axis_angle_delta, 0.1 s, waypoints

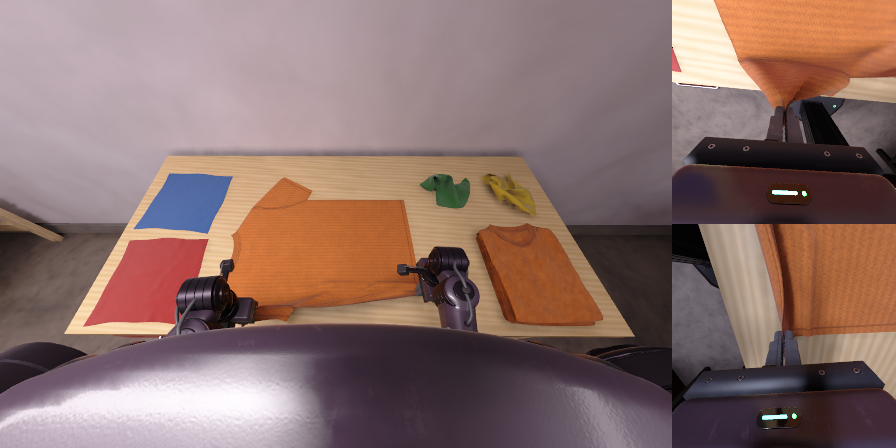R 308 -256 878, -5 0 -100, 100 0 -5, 3. L 216 238 950, -4 2 -100, 0 -100 -2, 4. Base. Head 0 58. Camera 121 0 1567, 53 0 -85, 0 -100 0

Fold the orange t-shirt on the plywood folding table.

right position: -1.9 0.1 -0.3; rotation: -0.10 -0.21 0.97 0.5; gripper: 0.4
left position: -0.1 0.1 0.0; rotation: 0.06 -1.00 0.06 0.4; gripper: 0.5
base: 0.1 0.0 0.0
head: 0.4 -0.2
